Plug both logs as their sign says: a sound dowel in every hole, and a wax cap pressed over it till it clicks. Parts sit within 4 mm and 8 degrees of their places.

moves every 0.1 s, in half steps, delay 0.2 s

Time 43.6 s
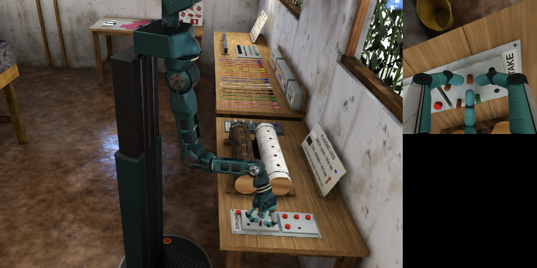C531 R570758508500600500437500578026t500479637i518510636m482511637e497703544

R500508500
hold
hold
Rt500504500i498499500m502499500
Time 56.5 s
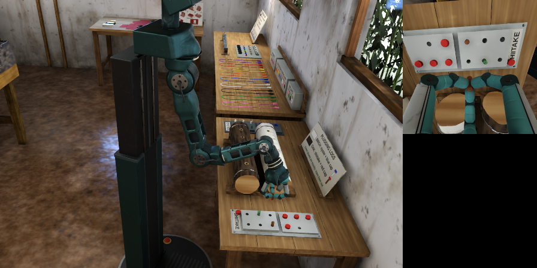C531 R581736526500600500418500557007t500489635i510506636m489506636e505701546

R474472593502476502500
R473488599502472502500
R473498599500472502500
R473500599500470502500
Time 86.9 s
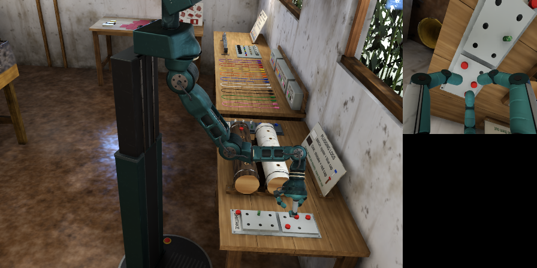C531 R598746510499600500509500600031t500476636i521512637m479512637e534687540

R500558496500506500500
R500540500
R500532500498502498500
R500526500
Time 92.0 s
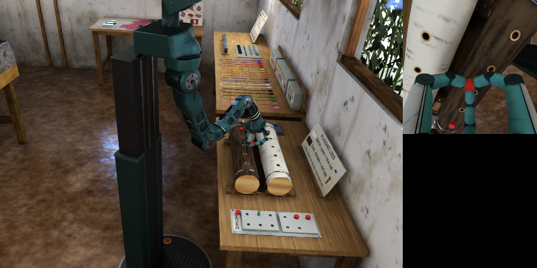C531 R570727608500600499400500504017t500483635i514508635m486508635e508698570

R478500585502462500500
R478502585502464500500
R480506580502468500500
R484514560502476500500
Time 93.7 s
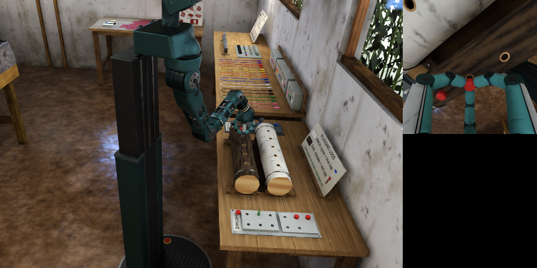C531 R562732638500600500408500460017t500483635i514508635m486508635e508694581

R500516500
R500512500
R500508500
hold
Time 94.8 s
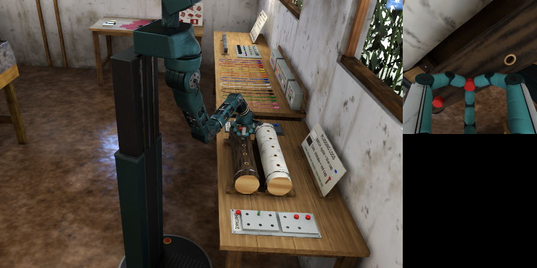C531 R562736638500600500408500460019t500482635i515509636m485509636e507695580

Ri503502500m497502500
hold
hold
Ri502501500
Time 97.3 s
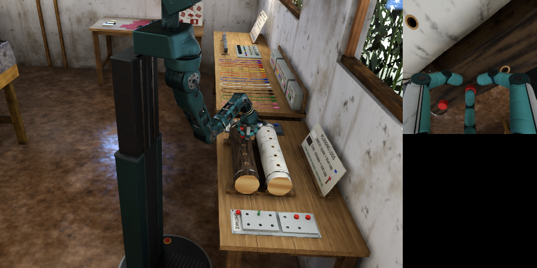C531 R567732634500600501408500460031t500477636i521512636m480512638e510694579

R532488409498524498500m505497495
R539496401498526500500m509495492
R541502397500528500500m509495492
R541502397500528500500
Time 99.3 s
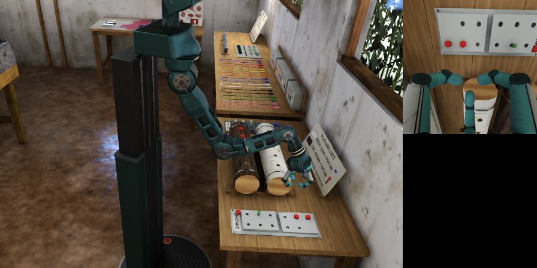C531 R606731534500600501415500552031t500476636i521512636m479512637e528692546

R511598472500508498500
R504592486
R502578496
R500558500498500498500
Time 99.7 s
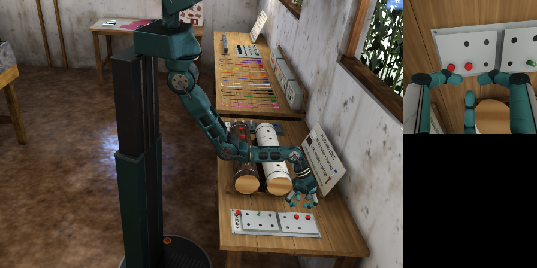C531 R611749522499600500420499559031t500476636i521512636m479512637e532689542

R502538500
R500530500
R500522502
hold
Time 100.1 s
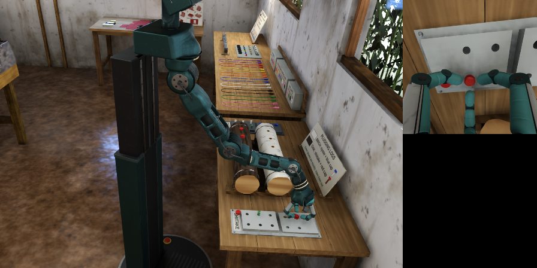C531 R611762521500600500420500560031t500476636i521512636m479512637e534687542

R500502500
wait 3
Rt500503500i496498500m504498500
hold
Rt500503500m504498500
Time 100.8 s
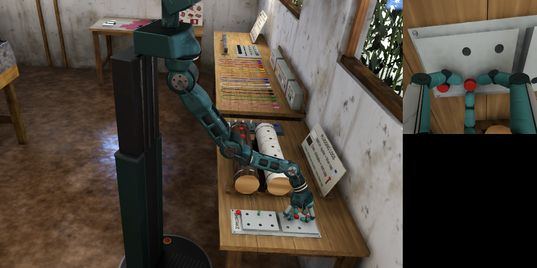C531 R611765522500600500420500560031t500476636i521512636m480512636e535687541

Rt500503500i496498500m504498500
Rt500503500i496498500m504498500
Rt500504500m504498500
Rt500504500i501500500m499500500
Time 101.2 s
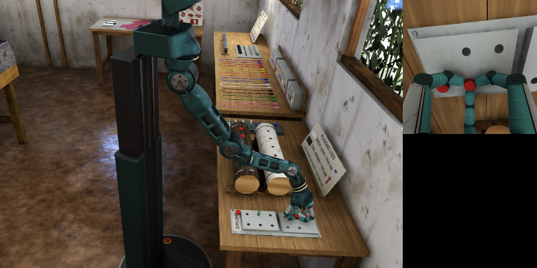C531 R611765521500600500420500560022t500480636i517510636m484509636e535687541

Rt500501499i498499498m502499498
Rt500503497i493496495m507496495
Rt500505496i489494493m511494493
R500490500t500506496
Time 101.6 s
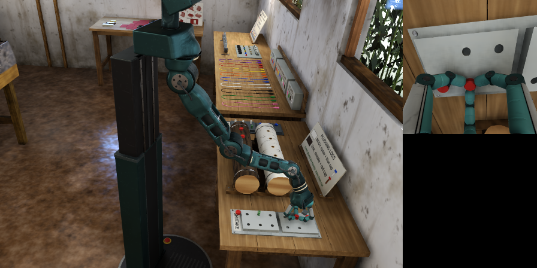C531 R611765522500600500420500560019t500482636i516509636m485509636e535687541

R500470500
R500442502
R498416504
R496400512500498502500t500505497
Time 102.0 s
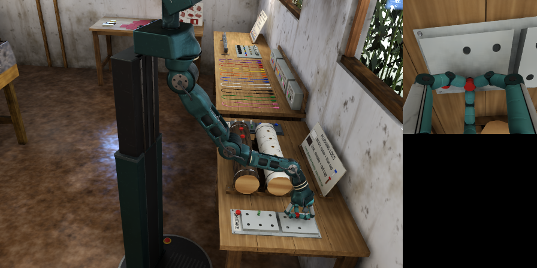C531 R611761522500600500420500560017t500483635i515508635m486508635e534688542

R489398520500496502500
R483402534500494502500
R475412551500490502500
R466432571500484502500
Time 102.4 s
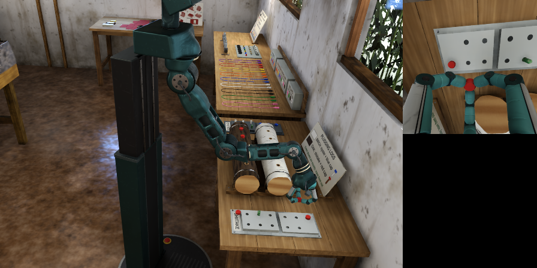C531 R610740525500600500419501558017t500483635i515508635m486508635e530690543

R458458585502482500500
R452482595502480502500
R451494599500476502500
R451500599500474502500
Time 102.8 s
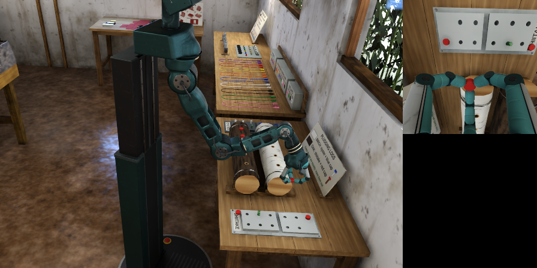C531 R601727540501600500413501549017t500483635i515508635m486508635e525693548

R452502597500474500500
R452500597502474500500
R454500597502474502500
R452500597502472502500
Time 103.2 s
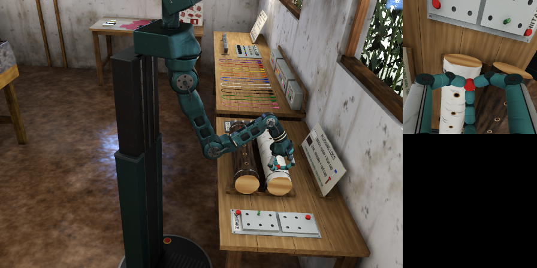C531 R591727561501600499405501531017t500483635i515508635m486508635e516697555

R452502597500470500500
R452500597500470500500
R452500597502470502500
R451500599502468502500
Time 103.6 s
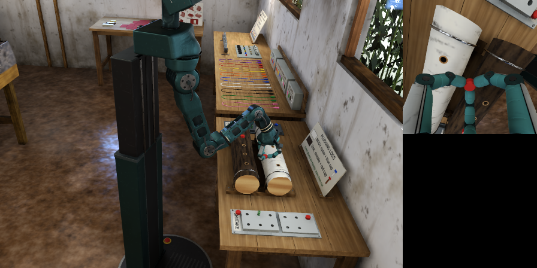C531 R580727582501600499401501510017t500483635i515508635m486508635e509699560

R452500597502468500500
R454502595502470500500
R456504591502472502500
R462508577500478502500
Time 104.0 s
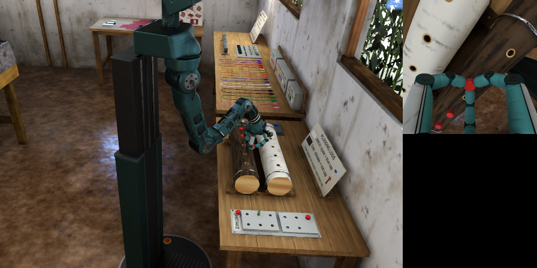C531 R569727603501600500401500487017t500483635i515508635m486508635e505700565

R475516551500484500500
R487516528502492500500
R494508510
hold
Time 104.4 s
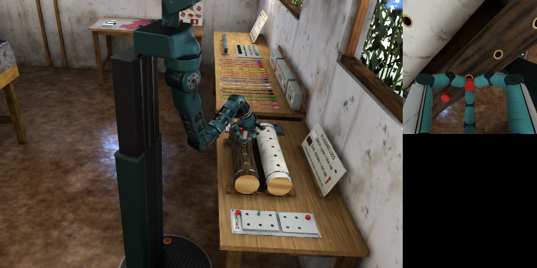C531 R562729617500600499404500472017t500483635i515508635m486508635e504699569

hold
hold
hold
Ri490495494m510495493
Ri490495494m510496493
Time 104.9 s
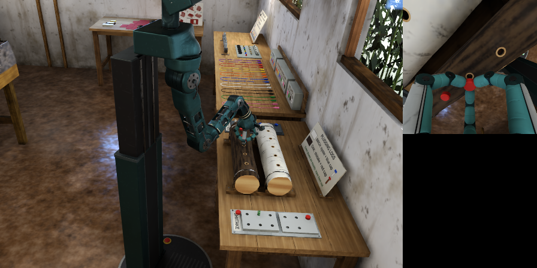C531 R561730618500600500404500472017t500483635i515508635m486508635e503699569

Ri490495494m510496494
Ri490495494m510496494
Ri490495494m510496494
R500502500i490495494m510496494
R500508500i490495494m510496494
R500514500i490496494m511496494
R500518500i490496494m511496494
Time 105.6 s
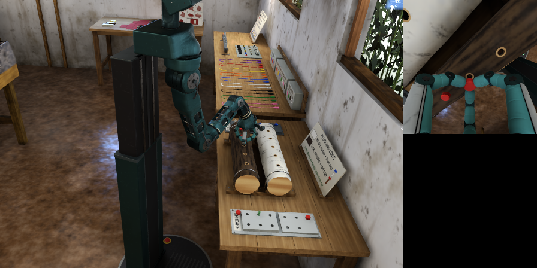C531 R561730618500600500404500472017t500483635i515508635m486508635e503699569

R500518500t500505498i490496494m511496494
R500516500i490496494m511496493
R500514500i490496494m510496493
R500510500t500505497i490496494m510496493
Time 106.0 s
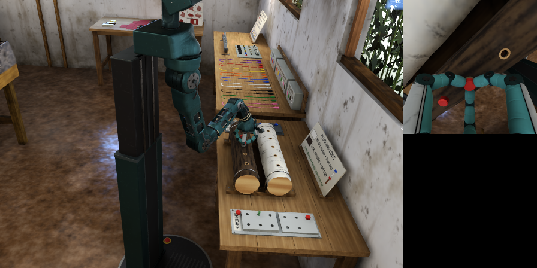C531 R561734618500600500404500472017t500483635i515508635m486508636e502700568

Ri490496494m510496493
R500502500i490496494m510496493
R500502500500498500500i490496494m510496493
Ri490496494m510496493
Ri490496493m510496493
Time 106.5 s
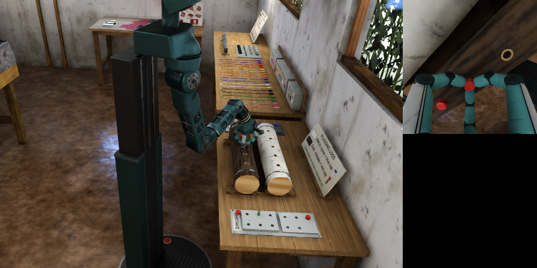C531 R561736618500600500404500472017t500483635i515508635m486508636e502700568

Rt500502499i495498497m506498497
Rt500500501i499500500m501500500
Rt500499500i501500500m499500500
Rt500498500i501501500m499501500
Rt500498500i502501500m498501500
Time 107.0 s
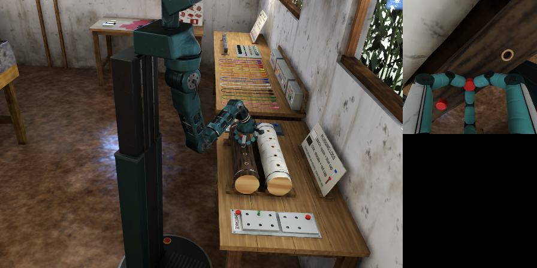C531 R561736618500600500404500471019t500482636i515509636m485509636e502700568

Rt500497500i502501500m498501500
Rt500497500i503502500m497502500
Rt500497500i502501500
hold
hold
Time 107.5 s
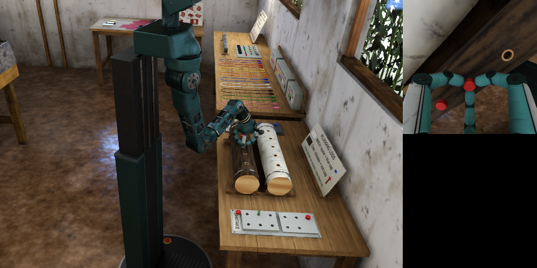C531 R561736618500600500404500471024t500479636i517510636m483510636e502700568

R500494500t500501500
R500484500
R502476496
R508476492t500500501m499501501
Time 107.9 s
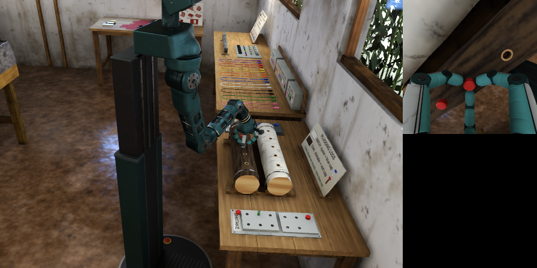C531 R561735618500600500404500471027t500478636i518511635m482511636e502700568

R514484486t500499501i501501501
R518494482
R516504482
R508516490
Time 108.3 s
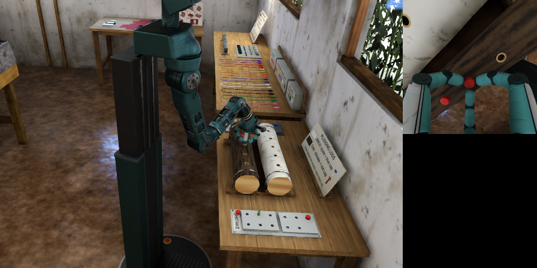C531 R563731616500600500404500471028t500478636i519511636m481511636e503699568

R502528496
R500540500
R500542498
R502538496m498501506
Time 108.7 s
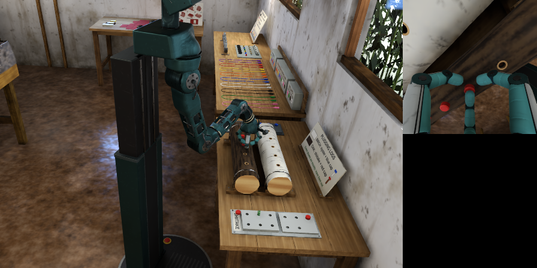C531 R565734615500600501404500471028t500477636i519511636m482511633e503700567

Rm496502510
R506530492m494503512
Rm493504514
R506520492494502500500t500499500i501501500m491505516
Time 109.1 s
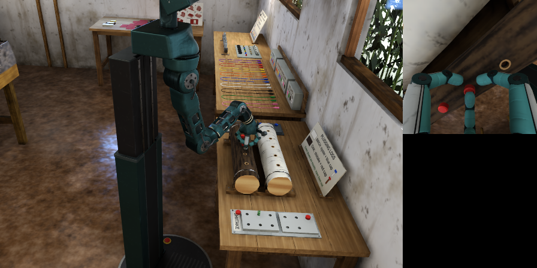C531 R564735615500600502404501471026t500477637i519511636m484509627e503700567

R506502492m490506517
R508488490494502500500m489506515
R510480484496504500500m489506512
R519480468498512500500
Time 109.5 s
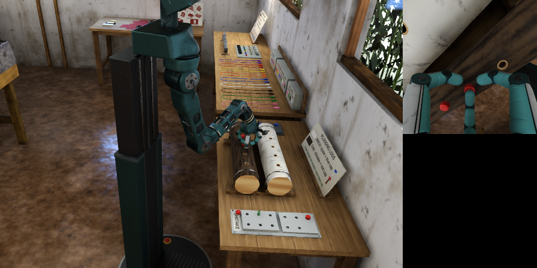C531 R565733614500600501404500472029t500477637i520512636m481511637e503700567

R531484445498520500500m495503503
R544488425498524500500m502499497
R550494413498528500500m506496492
R554498411500530498500m507496492
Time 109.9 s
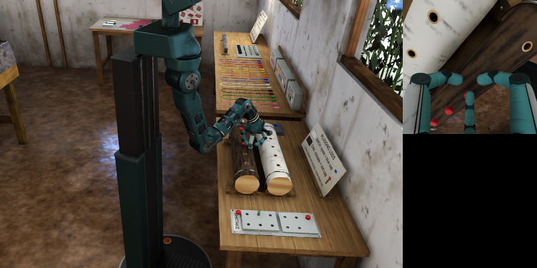C531 R571729606500600500402500482037t500476637i520512636m472516646e506699566

R556500411500530498500
R554500413498528500500m502499497
R552500413498528500500
R552500411500528498500
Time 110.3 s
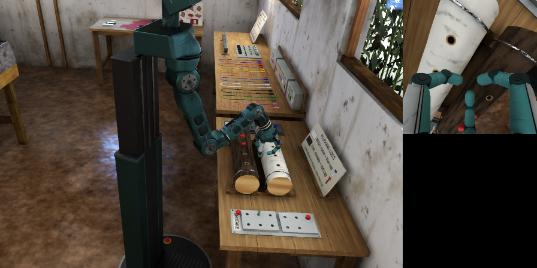C531 R583729587500600500400500503031t500476637i521512636m479512637e510699562

R554500409500528498500
R554500411498526500500
R554500411498524500500
R554500411498524500500
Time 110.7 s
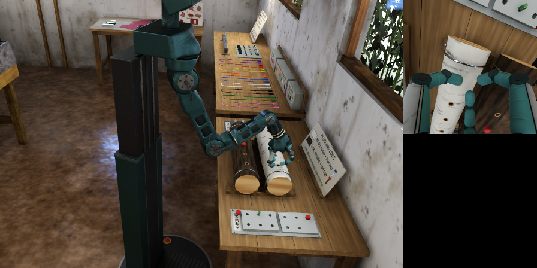C531 R594729568500600501403500524031t500476637i521512636m479512636e517697558

R554500413498522498500
R554500413500522498500
R554500411500522500500
R552502411498520500500
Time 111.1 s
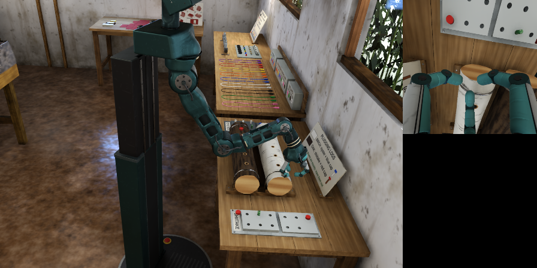C531 R606729549500600500408500540031t500476637i521512636m479512636e527693553

R552510413498518498500
R548522421500516498500
R544538431500514498500
R531546451498510498500
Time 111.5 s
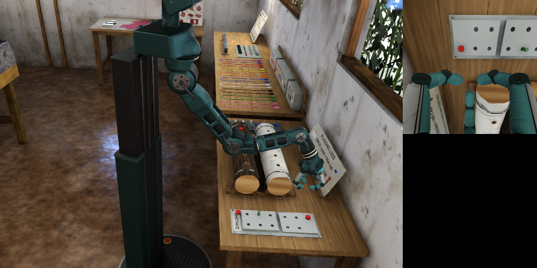C531 R618730530500600500415499553031t500476637i521512636m479512636e537685546

R515542474
R504530492500502500500
R502514500
hold
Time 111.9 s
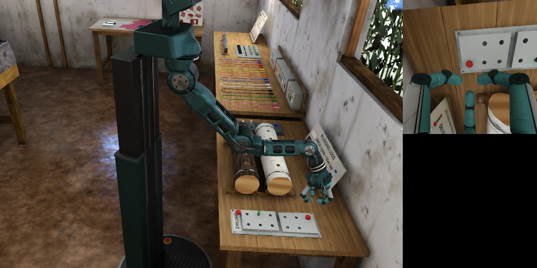C531 R624739521499600500419500558031t500476637i521512636m479512636e544679541

hold
hold
R500504500
R498516500e496520502
R498534500e496538502
